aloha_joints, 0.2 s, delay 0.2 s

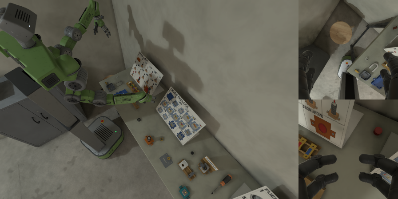R joints 48 -30 81 40 56 -89 52, 472 -447 128, 55 12 -83, 21 -98 0, 36, tips 18 -26 131, 18 26 130, -18 26 131, -18 -26 131. L joints 8 57 45 12 119 149 -141, 671 279 404, 0 1 -100, 31 -95 0, 126, tips 18 74 147, 18 -74 147, -18 -74 147, -18 74 147. Torso joints 826. Base. Camera -105 -870 1213, 43 32 -84, 59 -81 -1
[0.136, 0.986, 0.790, 0.203, 2.078, 2.594, -2.457, 1.00, 0.018, 0.074, 0.147, 0.018, -0.074, 0.147, -0.018, -0.074, 0.147, -0.018, 0.074, 0.147, 0.835, -0.520, 1.408, 0.701, 0.981, -1.547, 0.908, 0.29, 0.018, -0.026, 0.131, 0.018, 0.026, 0.130, -0.018, 0.026, 0.131, -0.018, -0.026, 0.131, 0.826, 0.000, 0.000, 0.000]

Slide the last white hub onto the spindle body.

[0.137, 0.985, 0.791, 0.203, 2.078, 2.594, -2.458, 1.00, 0.018, 0.074, 0.147, 0.018, -0.074, 0.147, -0.018, -0.074, 0.147, -0.018, 0.074, 0.147, 0.599, -0.549, 1.422, 0.720, 0.954, -1.507, 0.953, 0.28, 0.018, -0.027, 0.130, 0.018, 0.026, 0.130, -0.018, 0.026, 0.130, -0.018, -0.026, 0.130, 0.826, 0.000, 0.000, 0.000]
